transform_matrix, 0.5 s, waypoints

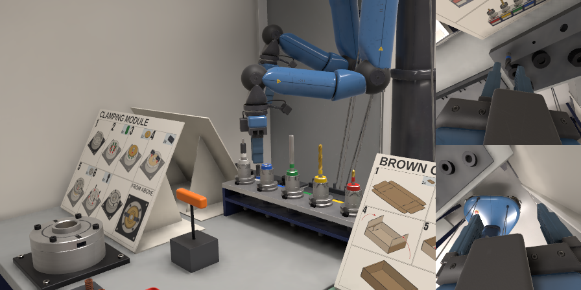R 347 -175 234, 18 3 -98, 20 -98 1, 94. L 417 211 113, 0 0 -100, -1 -100 0, 26. Base. Camera 557 1497 427, -2 -98 -21, -100 3 -5
right matrix: 0.962 0.205 0.181 0.347 0.203 -0.979 0.030 -0.175 0.183 0.007 -0.983 0.234; gripper: 0.094
left matrix: 1.000 -0.014 0.000 0.417 -0.014 -1.000 -0.002 0.211 0.000 0.002 -1.000 0.113; gripper: 0.026
base: 0.000 0.000 0.000

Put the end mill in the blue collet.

right matrix: 0.962 0.205 0.180 0.347 0.202 -0.979 0.030 -0.175 0.183 0.007 -0.983 0.234
left matrix: 1.000 -0.014 -0.003 0.417 -0.014 -1.000 -0.002 0.210 -0.003 0.002 -1.000 0.063; gripper: 0.000
